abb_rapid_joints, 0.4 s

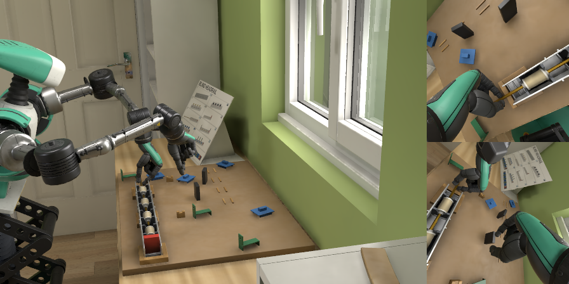R joints 110 59 -82 91 111 -66 -48, 604 -212 138, 16 -4 -99, 27 96 0, 11, tips 14 29 124, 16 66 125, 7 43 74, -10 41 65, -22 39 60. L joints 122 16 -106 94 97 -76 78, 484 -47 47, -50 -3 -86, -86 -3 50, 0, tips 15 -36 124, 16 -56 126, 7 -45 62, -10 -43 56, -22 -42 51. Torso joints 118. Base. Camera 435 -1712 686, 17 94 -30, 98 -19 -4
T_ROB_R: MoveAbsJ [109.9,59.1,-82.5,91.4,110.9,-66.5,-47.6], vmax, fine, tool0;
T_ROB_R: g_MoveTo 11.0;
T_ROB_R: Set_thumb [14.4,28.6,124.4];
T_ROB_R: Set_index [15.5,65.6,125.0];
T_ROB_R: Set_middle [6.5,43.5,74.1];
T_ROB_R: Set_ring [-9.8,40.7,65.5];
T_ROB_R: Set_little [-21.5,38.8,59.5];
T_ROB_L: MoveAbsJ [122.1,15.9,-105.8,93.9,96.6,-75.7,78.3], vmax, fine, tool0;
T_ROB_L: g_MoveTo 0.0;
T_ROB_L: Set_thumb [14.7,-36.3,124.0];
T_ROB_L: Set_index [16.0,-56.3,126.4];
T_ROB_L: Set_middle [6.8,-45.2,62.2];
T_ROB_L: Set_ring [-9.9,-43.2,55.8];
T_ROB_L: Set_little [-21.9,-42.0,51.0];
Set_torso [117.9];
Set_base [0.0,0.0,0.0];

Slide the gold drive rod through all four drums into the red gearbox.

T_ROB_R: g_MoveTo 11.1;
T_ROB_R: Set_thumb [14.5,28.5,124.5];
T_ROB_R: Set_index [15.4,65.5,125.0];
T_ROB_R: Set_middle [6.5,43.6,73.8];
T_ROB_R: Set_ring [-9.9,40.8,65.5];
T_ROB_R: Set_little [-21.3,38.8,59.6];
T_ROB_L: g_MoveTo 13.9;
T_ROB_L: Set_thumb [14.7,-27.0,123.8];
T_ROB_L: Set_index [15.0,-67.9,125.1];
T_ROB_L: Set_middle [6.8,-44.0,68.7];
T_ROB_L: Set_ring [-9.9,-40.9,61.7];
T_ROB_L: Set_little [-21.3,-40.2,55.7];
Set_base [0.0,0.1,0.0];
